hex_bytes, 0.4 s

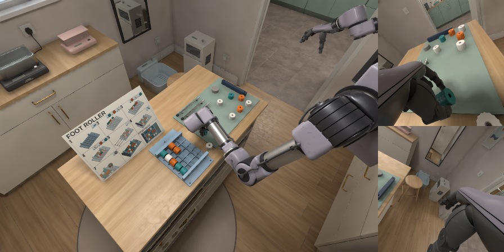R 658 636 986, 0 100 0, -50 0 86, 96, tips 15 -12 123, 26 105 124, 5 106 125, -16 106 122, -40 102 103. L 81 934 636, 9 100 -4, -27 -1 -96, 19, tips 16 -23 124, 22 -68 125, 5 -45 63, -12 -43 55, -28 -40 51. Base. Camera 1837, 0 81 58, 100 0 0

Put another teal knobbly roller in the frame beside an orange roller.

80080080080080080000080080080080080080080080080080080080080080080069EB4A6B788C5BD9B6F5D7FD8278078007E580780080181A7FD80E8197FD801814800800800
